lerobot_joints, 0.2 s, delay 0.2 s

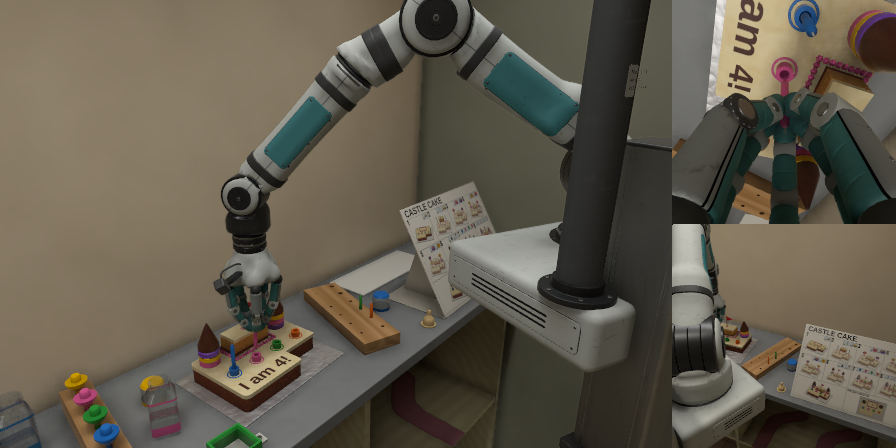R joints -58 44 92 0 43 66, 366 497 982, 0 0 -100, 99 -13 0, 1, tips 0 -9 147, 9 -3 148, 5 7 149, -4 7 149, -8 -2 149. Torso joints 809. Camera -439 674 1441, 87 -37 -31, -40 -92 -1
{"j1.pos": -58.3, "j2.pos": 44.3, "j3.pos": 92.3, "j4.pos": 0.0, "j5.pos": 43.3, "j6.pos": 65.5, "grip.pos": 1, "thumb_x.pos": 0.0, "thumb_y.pos": -8.6, "thumb_z.pos": 147.5, "index_x.pos": 9.3, "index_y.pos": -2.9, "index_z.pos": 147.5, "middle_x.pos": 5.3, "middle_y.pos": 7.3, "middle_z.pos": 148.9, "ring_x.pos": -4.2, "ring_y.pos": 7.1, "ring_z.pos": 149.2, "little_x.pos": -7.8, "little_y.pos": -2.4, "little_z.pos": 148.9, "t1.pos": 809.1}

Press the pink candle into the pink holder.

{"j1.pos": -58.5, "j2.pos": 47.1, "j3.pos": 91.8, "j4.pos": 0.0, "j5.pos": 40.9, "j6.pos": 65.7, "grip.pos": 4, "thumb_x.pos": 0.0, "thumb_y.pos": 5.8, "thumb_z.pos": 138.9, "index_x.pos": -7.7, "index_y.pos": 3.1, "index_z.pos": 135.5, "middle_x.pos": -9.4, "middle_y.pos": -10.7, "middle_z.pos": 134.0, "ring_x.pos": 8.8, "ring_y.pos": -11.1, "ring_z.pos": 135.6, "little_x.pos": 12.2, "little_y.pos": 3.7, "little_z.pos": 135.4, "t1.pos": 809.1}
